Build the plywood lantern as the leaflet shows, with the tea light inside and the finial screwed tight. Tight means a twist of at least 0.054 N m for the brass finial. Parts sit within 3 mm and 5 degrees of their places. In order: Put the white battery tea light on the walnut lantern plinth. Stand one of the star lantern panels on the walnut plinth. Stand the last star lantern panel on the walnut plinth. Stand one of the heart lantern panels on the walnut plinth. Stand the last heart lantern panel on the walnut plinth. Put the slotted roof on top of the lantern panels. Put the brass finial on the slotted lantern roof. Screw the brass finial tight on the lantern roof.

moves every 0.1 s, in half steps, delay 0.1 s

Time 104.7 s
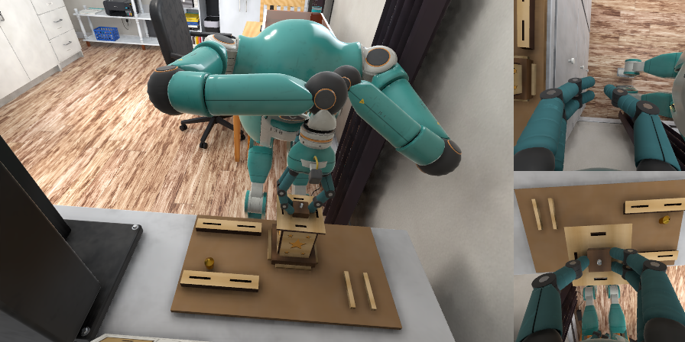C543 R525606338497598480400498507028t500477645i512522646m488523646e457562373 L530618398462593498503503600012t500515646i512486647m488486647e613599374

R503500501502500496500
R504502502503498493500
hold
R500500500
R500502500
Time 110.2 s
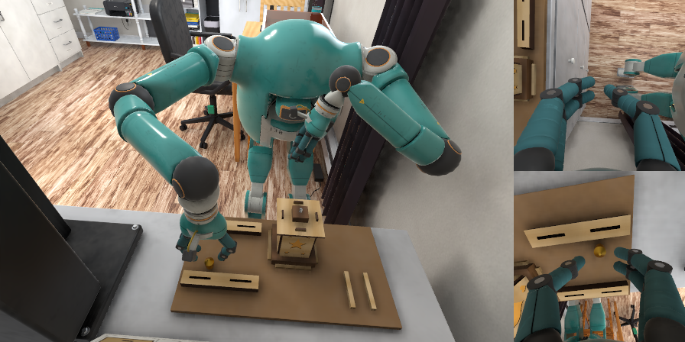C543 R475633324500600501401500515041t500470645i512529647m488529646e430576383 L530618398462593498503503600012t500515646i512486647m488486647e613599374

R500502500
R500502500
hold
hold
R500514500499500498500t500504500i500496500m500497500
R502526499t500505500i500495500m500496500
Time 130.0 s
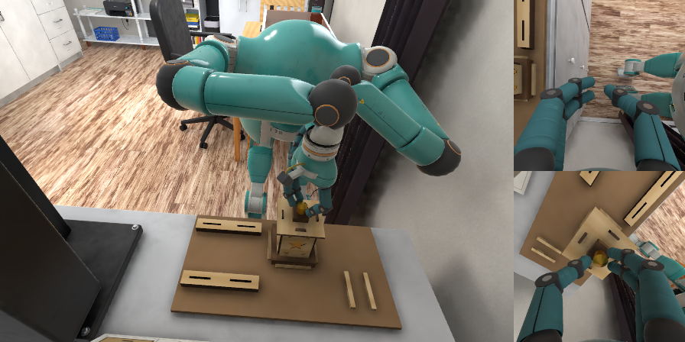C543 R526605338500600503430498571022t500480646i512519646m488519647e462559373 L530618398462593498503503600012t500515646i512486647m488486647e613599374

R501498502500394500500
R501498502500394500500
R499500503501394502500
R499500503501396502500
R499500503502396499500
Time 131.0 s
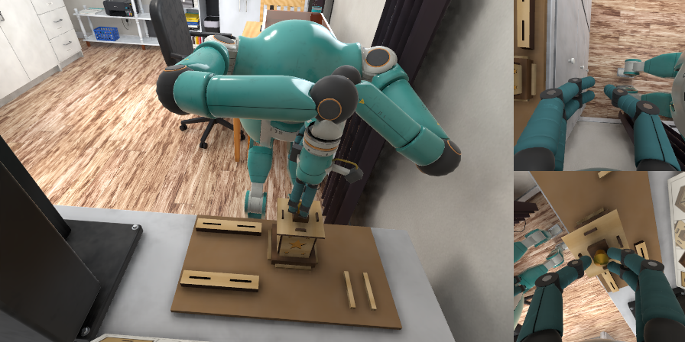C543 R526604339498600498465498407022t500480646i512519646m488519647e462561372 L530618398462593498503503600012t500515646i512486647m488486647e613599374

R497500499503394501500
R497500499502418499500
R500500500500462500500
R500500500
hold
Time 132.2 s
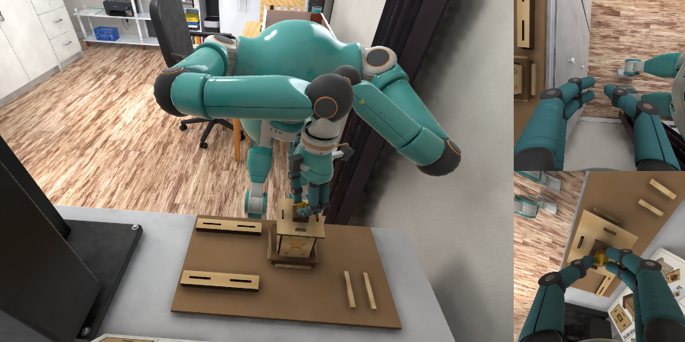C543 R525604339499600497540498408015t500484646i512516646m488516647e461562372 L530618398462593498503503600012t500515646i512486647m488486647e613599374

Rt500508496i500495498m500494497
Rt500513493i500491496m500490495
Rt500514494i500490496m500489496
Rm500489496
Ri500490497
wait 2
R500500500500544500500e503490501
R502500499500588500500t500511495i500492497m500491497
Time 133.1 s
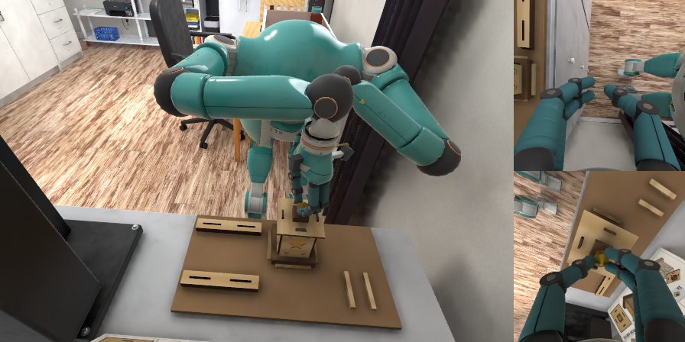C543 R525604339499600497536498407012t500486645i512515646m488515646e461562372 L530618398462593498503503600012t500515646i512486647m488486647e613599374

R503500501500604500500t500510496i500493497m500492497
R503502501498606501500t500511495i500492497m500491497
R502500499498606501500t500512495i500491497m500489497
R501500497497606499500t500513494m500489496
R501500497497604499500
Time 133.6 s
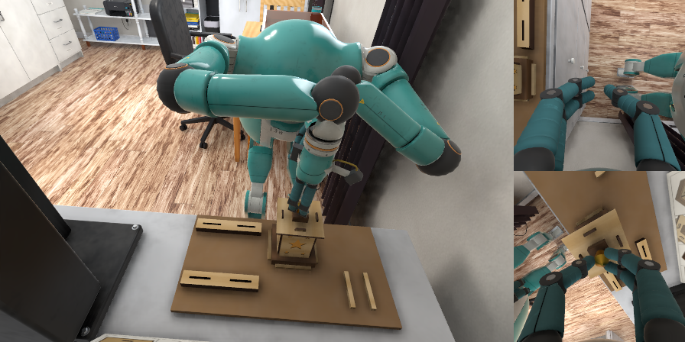C543 R526605339497600499442498418012t500486645i512515646m488515646e462560372 L530618398462593498503503600012t500515646i512486647m488486647e613599374

R501500497500606500500
R501500497500606500500
R501500497498606501500
R501500497497604499500
R499500498499604498500
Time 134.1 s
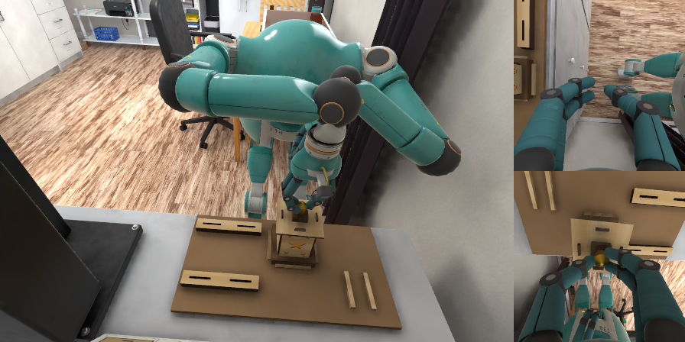C543 R526605338498600502400498504012t500486645i512515646m488515646e463559372 L530618398462593498503503600012t500515646i512486647m488486647e613599374

R499500498500606500500
R499500498500606500500
R499500498498604501500
R497500499498604501500e491490504
R497500499498606501500
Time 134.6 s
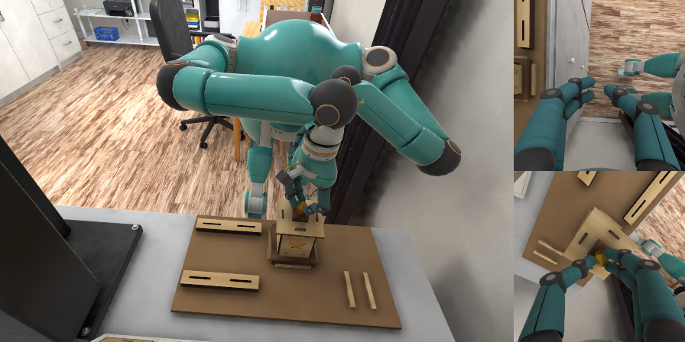C543 R526605338500600503449498586012t500486645i512515646m488515646e462559373 L530618398462593498503503600012t500515646i512486647m488486647e613599374

R497502499500606500500
R498502501499606498500
R498500501498606501500
R497500502498604501500
R498502501500604500500
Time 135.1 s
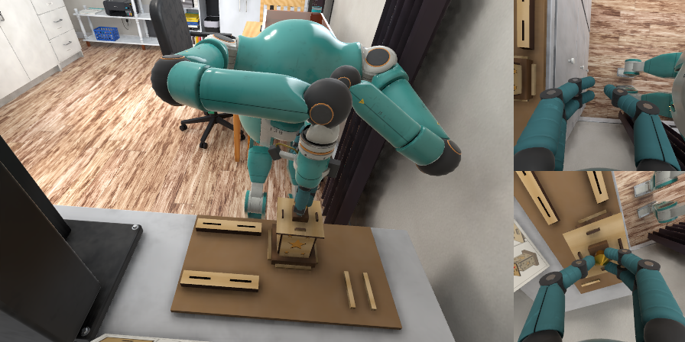C543 R525605338502600501545498589012t500486645i512515646m488515646e460557373 L530618398462593498503503600012t500515646i512486647m488486647e613599374

R498502501500606500500
R499500503498606501500e495482503
R499500503498606501500 Le502494499
R499500503500600500500
R500502500500562500500
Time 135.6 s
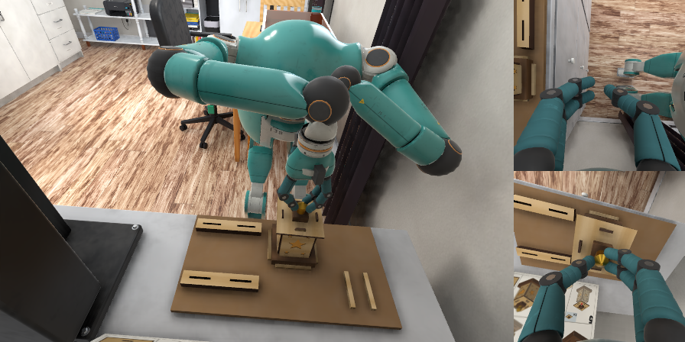C543 R525604338502600499599498512012t500486645i512515646m488515646e459553374 L530618398462593498503503600012t500515646i512486647m488486647e613599374

R500502500
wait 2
Rt500510496i500493497m500492497
Rt500503499i500497499m500497499
Rt500499500i500501500m500501500
Rt500498500i500502500m500502500
Rt500497500i500504500m500503500
Rm500503500
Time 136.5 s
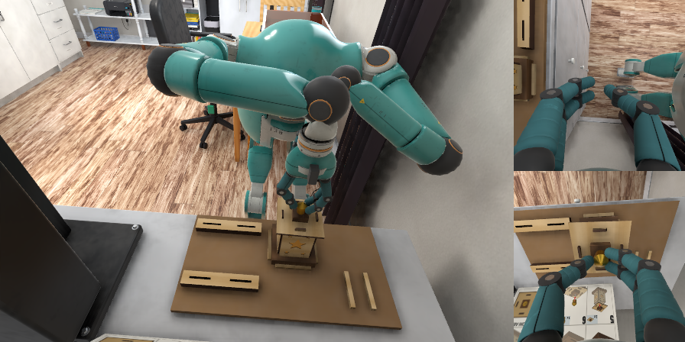C543 R525605338502600499600498494015t500483645i512516646m488516646e459552375 L530618398462593498503503600012t500515646i512486647m488486647e614599374

hold
Rt500499500
R500500500500494500500t500499500
R499500498500456500500t500498500
R501500497500416500500m500501500
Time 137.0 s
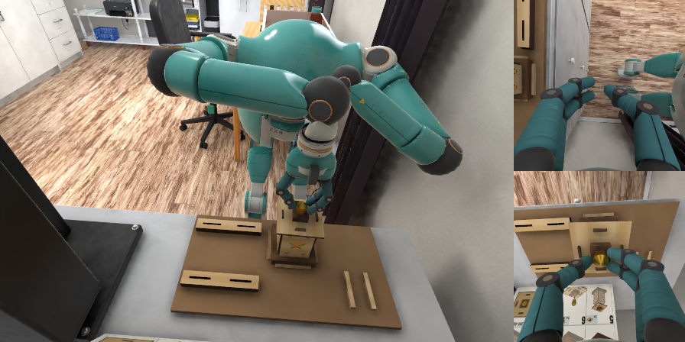C543 R525605338502600499600498495021t500481645i512519646m488519646e459552375 L530618398462593498503503600012t500515646i512486647m488486647e614599374

R501500497502398499500
R501500497502392499500
R501500497500392500500
R502500499500394500500
R503500501502394499500
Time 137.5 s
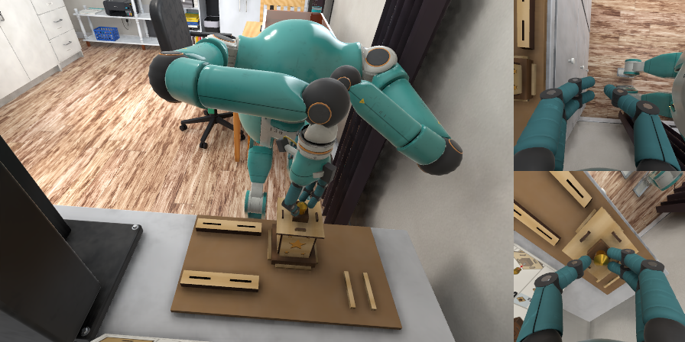C543 R525605338503600501564498576023t500479646i512519646m488520646e459555374 L530618398462593498503503600012t500515646i512486647m488486647e614599374

R503500501502394499500
R504500499500394500500
R502500499500392500500
R502500499500392500500
R503500501500394500500
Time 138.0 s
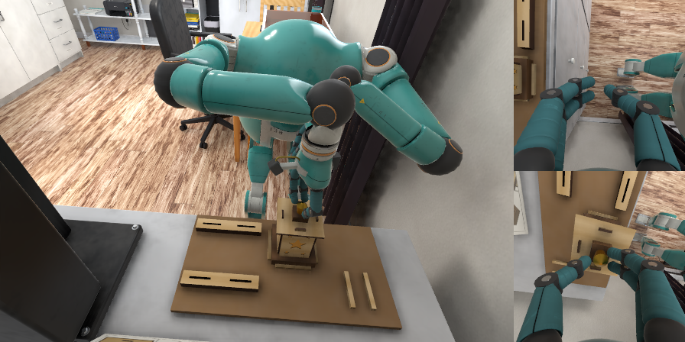C543 R525605338501600503470498595023t500479646i512519646m488520646e461558373 L530618398462593498503503600012t500515646i512486647m488486647e614599374

R502500503501394502500
R501500502501394502500
R501500502502394499500
R501500502502394499500
R499500503500392500500
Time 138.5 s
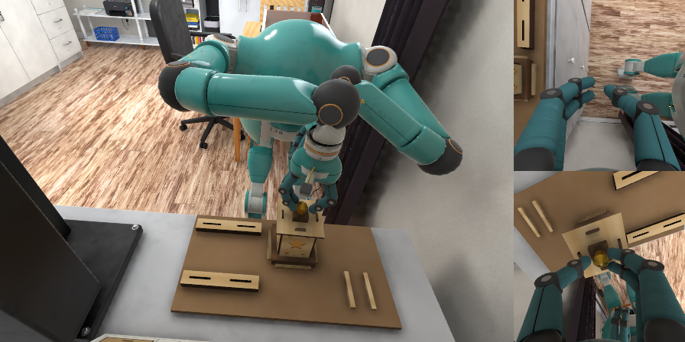C543 R526605338498600502403498526023t500479646i512519646m488520646e463559373 L530618398462593498503503600012t500515646i512486647m488486647e614599374

R499500503500394500500
R499498503502394499500
R499498503502392499500
R498500501500392500500
R498502501500394500500
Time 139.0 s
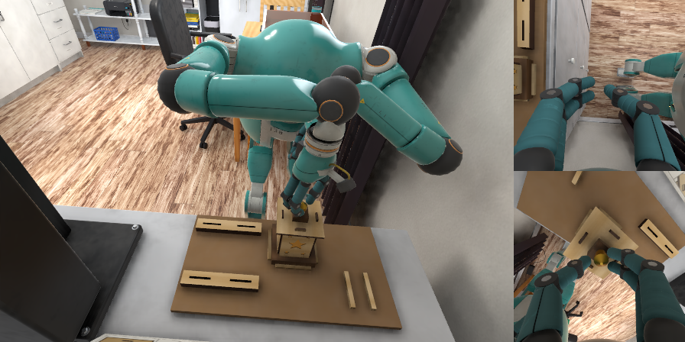C543 R526604339498600500427498432023t500479646i512519646m488520646e463560372 L530618398462593498503503600012t500515646i512486647m488486647e614599374

R498500501501394502500
R498500501501394502500
R497500499502394499500
R497500499502394499500
R497500499500392500500
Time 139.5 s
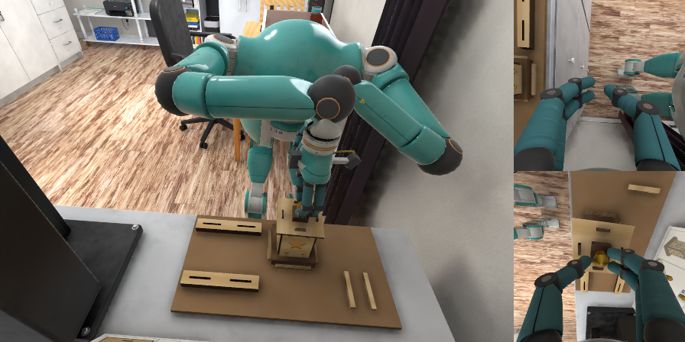C543 R525605339499600498519498402023t500479646i512519646m488520646e461562373 L530618398462593498503503600012t500515646i512486647m488486647e614599374

R499500498501400502500
R499500498501440502500
R500500500500478500500
hold
hold
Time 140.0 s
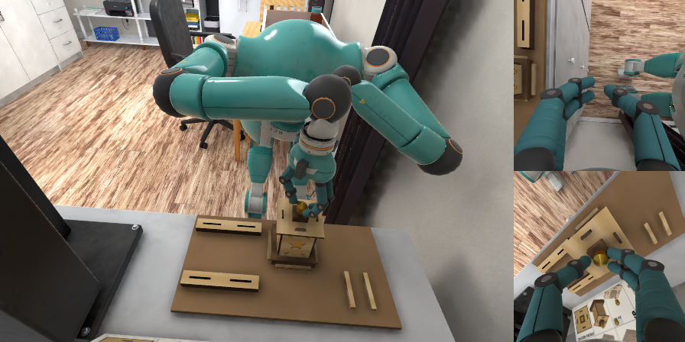C543 R525605339500600497576498436023t500479646i512519646m488520646e460563373 L530618398462593498503503600012t500515646i512486647m488486647e614599374

Rt500504500i500497500m500496500
Rt500505500i500496500m500495500
Rt500505500
Rt500505500i500496500m500495500
Rt500500499i500499501m500499500
Rt500505498i500497499m500496499
Rt500510496i500493498m500492497
Rt500515494i500490496m500489496
Rm500490496
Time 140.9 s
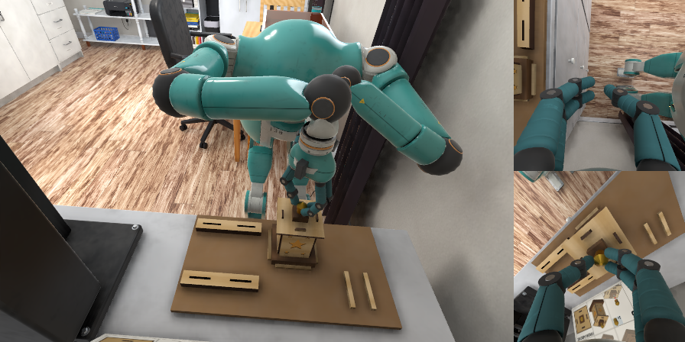C543 R525605339501600497576498435012t500485645i512515646m488515647e460563373 L530618398462593498503503600012t500515646i512486647m488486647e614599374

Ri500490496m500489496
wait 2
R501500502500544500500
R503500501500590500500
R503500501500606500500
R503500501500608500500e507490500
R503500501498608501500
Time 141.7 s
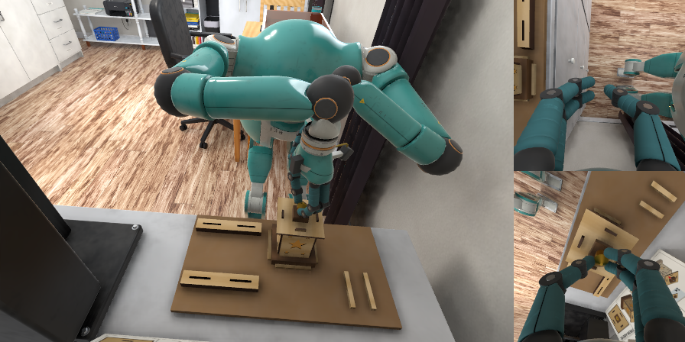C543 R525605339499600498533498406012t500485645i512515646m488515647e461562372 L530618398462593498503503600012t500515646i512486647m488486647e614599374

R502500499497606499500
R502500499499606498500
R502500499500608500500
R502500499498608501500
R501500497498606501500
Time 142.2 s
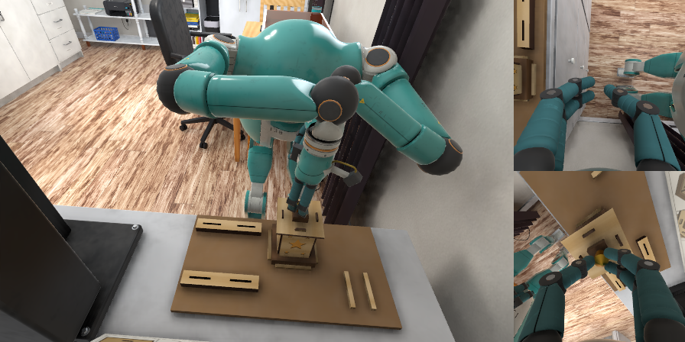C543 R526605339498600500437498422012t500485645i512515646m488515647e463561372 L530618398462593498503503600012t500515646i512486647m488486647e614599374

R501500497499606498500
R501500497499608498500
R499500498498608501500
R499500498498608501500
R499500498500606500500e498490501
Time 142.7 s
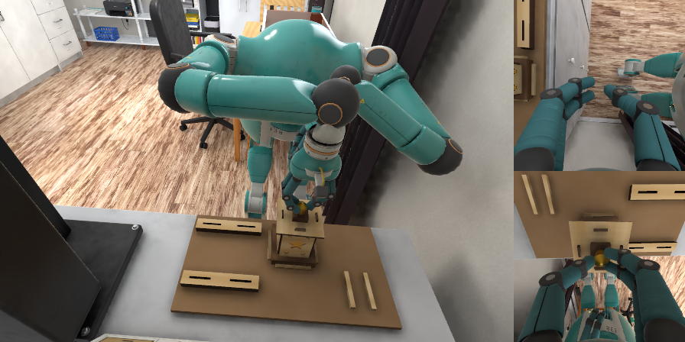C543 R526605338498600502401498512012t500485645i512515646m488515647e463560372 L530618398462593498503503600012t500515646i512486647m488486647e614599374

R499500498500606500500
R499500498498608501500
R497502499498608501500
R497502499500606500500
R497500499500606500500
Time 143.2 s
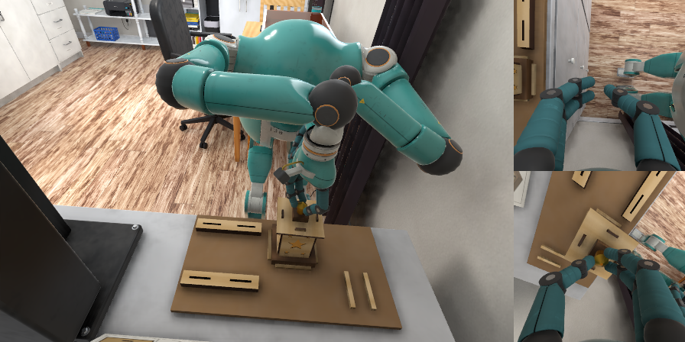C543 R526605338500600502458498591012t500485645i512515646m488515647e462558373 L530618398462593498503503600012t500515646i512486647m488486647e614599374

R498500501498608501500
R498502501498608501500
R497502502498608501500
R497502502500608500500
R498502501499608498500
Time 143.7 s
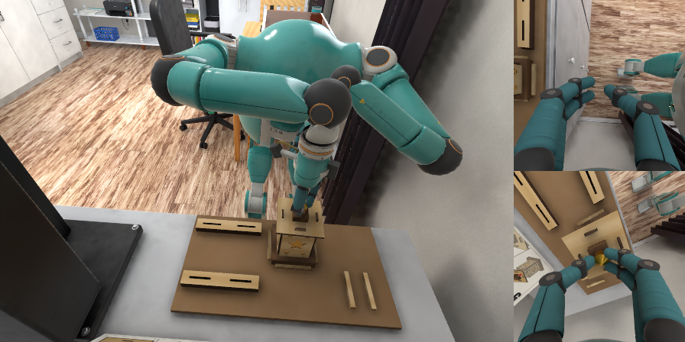C543 R525605338502600501554498584012t500485645i512514646m488515647e460556374 L530618398462593498503503600012t500515646i512486647m488486647e614599374

R498502501498600501500
R500500500500562500500t500513495i500493498m500487495
R500502500500522500500i500496498m500485494
hold
hold
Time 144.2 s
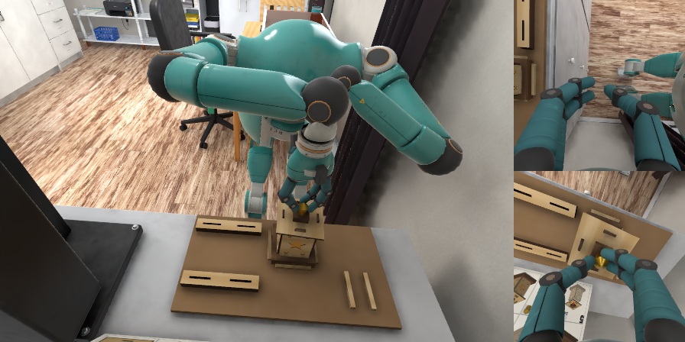C543 R525605338503600499595498531010t500486645i512510645m488516647e459555374 L530618398462593498503503600012t500515646i512486647m488486647e614599374

Rt500509496i500498499m500488496
Rt500503499i500499500m500496499
Rt500499500i500501500m500501500
Rt500498500i500502500m500502500
Rt500497500i500504500m500503500
Rt500496500i500505500m500504500
Rt500494500i500509501m500505499
Rm500502499
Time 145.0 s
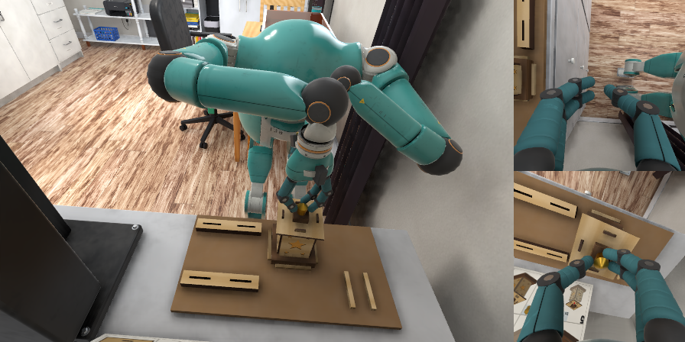C543 R525605338502600499595498531018t500482645i512514645m488520647e459555374 L530618398462593498503503600012t500515646i512486647m488486647e614599374

Ri500506502
Rm500499500
R500496500
R500488500
R500474500
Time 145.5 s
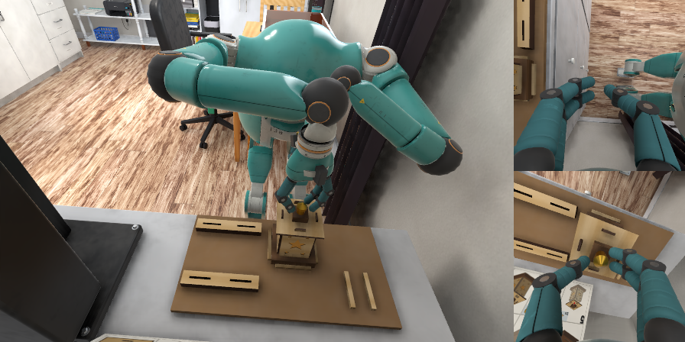C543 R525605338502600499595498531027t500477645i512522647m488522646e459555374 L530618398462593498503503600012t500515646i512486647m488486647e614599374

R497458507497498499500
R493448514493494497500e482466512
R485452532488486496500
R480462545481480496500
R477470552479478495500
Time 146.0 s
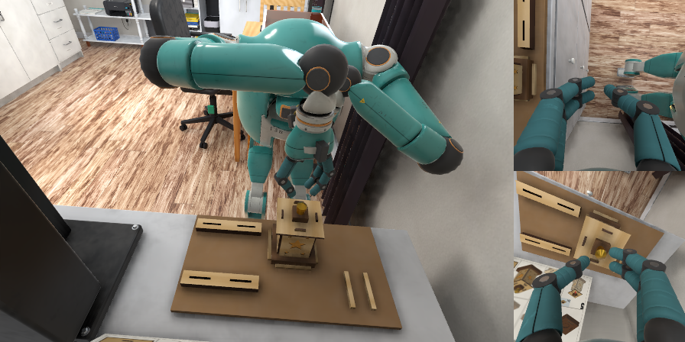C543 R523594342504600494593498536027t500477645i512522647m488522646e454548377 L530618398462593498503503600012t500515646i512486647m488486647e614598375

R477468552478478493500
R477470549479478495500
R480474545482480495500
R486480533488484496500
R490486521491490497500
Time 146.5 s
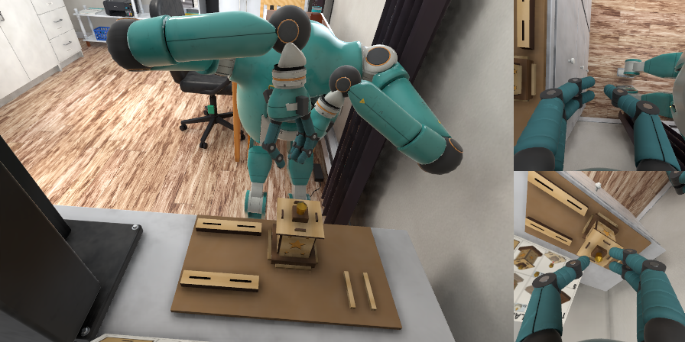C543 R517586355513596475584503554027t500477645i512522647m488522646e439544384 L530618398462593498503503600012t500515646i512486647m488486647e614598375

R495494511496494498500
R499498503500498500500
hold
hold
hold
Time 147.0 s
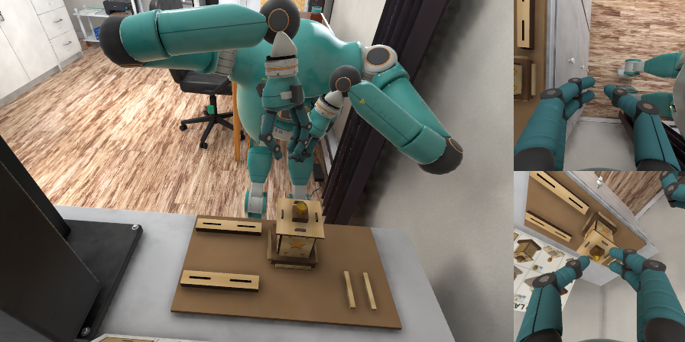C543 R516584357515595472581504558027t500477645i512522647m488522646e435544386 L530618398462593498503503600012t500515646i512486647m488486647e614598375

hold
hold
hold
hold
hold
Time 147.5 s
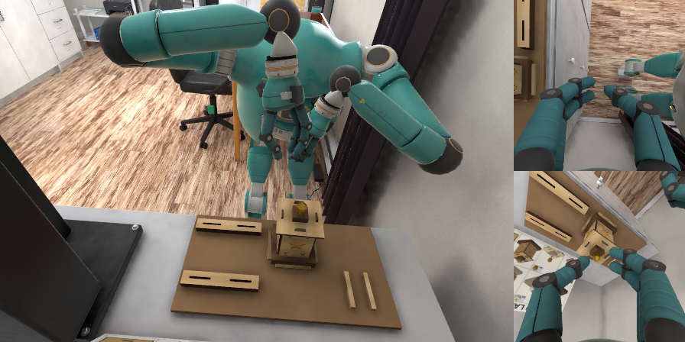C543 R516584357515595472581504558027t500477645i512522647m488522646e435544386 L530618398462593498503503600012t500515646i512486647m488486647e614598375

hold
hold
hold
hold
hold
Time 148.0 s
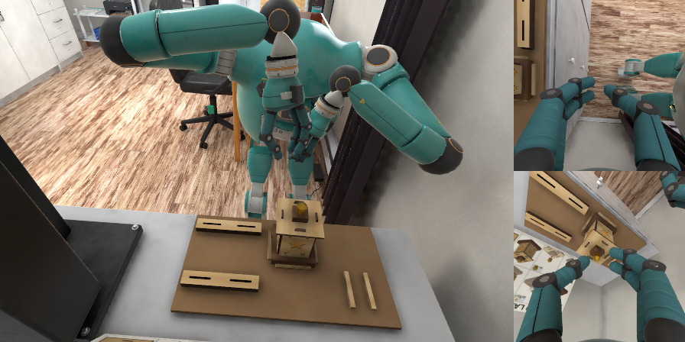C543 R516584357515595472581504558027t500477645i512522647m488522646e435544386 L530618398462593498503503600012t500515646i512486647m488486647e614598375

done
